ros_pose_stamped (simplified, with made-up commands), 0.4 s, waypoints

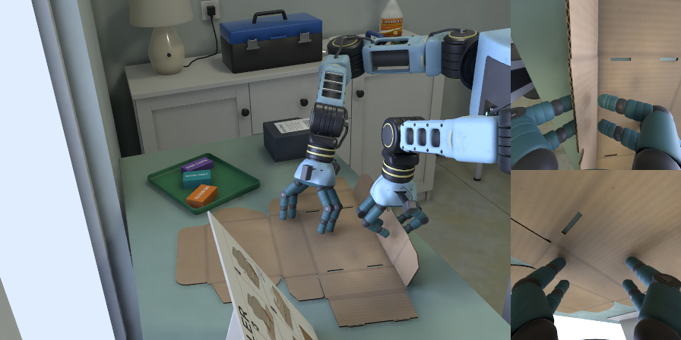R 504 -113 24, 31 23 -92, -60 80 0, 81, tips 19 -49 131, 19 49 131, -19 48 131, -19 -48 131. L 377 4 30, 11 -2 -99, 98 -17 11, 18, tips 19 10 109, 19 -24 109, -19 -26 110, -19 10 109. Base. Camera 841 806 661, -22 -86 -46, -96 27 -6
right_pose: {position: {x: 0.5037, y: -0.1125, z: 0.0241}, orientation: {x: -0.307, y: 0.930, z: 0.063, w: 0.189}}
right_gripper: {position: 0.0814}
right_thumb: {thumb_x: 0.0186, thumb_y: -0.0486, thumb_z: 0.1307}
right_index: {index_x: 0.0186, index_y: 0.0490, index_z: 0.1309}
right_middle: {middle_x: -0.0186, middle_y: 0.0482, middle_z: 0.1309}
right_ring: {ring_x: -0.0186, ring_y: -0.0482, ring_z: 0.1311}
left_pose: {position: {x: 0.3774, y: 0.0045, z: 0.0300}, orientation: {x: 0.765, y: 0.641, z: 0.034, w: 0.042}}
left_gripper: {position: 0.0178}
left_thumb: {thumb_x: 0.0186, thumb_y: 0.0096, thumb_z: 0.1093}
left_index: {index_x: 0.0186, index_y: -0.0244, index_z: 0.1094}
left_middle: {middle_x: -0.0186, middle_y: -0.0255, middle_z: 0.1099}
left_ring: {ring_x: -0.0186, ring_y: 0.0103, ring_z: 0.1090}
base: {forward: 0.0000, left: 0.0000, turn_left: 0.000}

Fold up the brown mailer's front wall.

right_pose: {position: {x: 0.5024, y: -0.1130, z: 0.0149}, orientation: {x: -0.308, y: 0.930, z: 0.063, w: 0.189}}
right_gripper: {position: 0.0663}
right_thumb: {thumb_x: 0.0196, thumb_y: -0.0442, thumb_z: 0.1314}
right_index: {index_x: 0.0186, index_y: 0.0460, index_z: 0.1319}
right_middle: {middle_x: -0.0186, middle_y: 0.0481, middle_z: 0.1308}
right_ring: {ring_x: -0.0186, ring_y: -0.0478, ring_z: 0.1315}
left_pose: {position: {x: 0.3781, y: 0.0044, z: 0.0297}, orientation: {x: 0.765, y: 0.641, z: 0.034, w: 0.041}}
left_gripper: {position: 0.0085}
left_thumb: {thumb_x: 0.0186, thumb_y: 0.0040, thumb_z: 0.1068}
left_index: {index_x: 0.0186, index_y: -0.0174, index_z: 0.1064}
left_middle: {middle_x: -0.0186, middle_y: -0.0185, middle_z: 0.1069}
left_ring: {ring_x: -0.0186, ring_y: 0.0029, ring_z: 0.1060}
base: {forward: -0.0001, left: 0.0000, turn_left: 0.000}
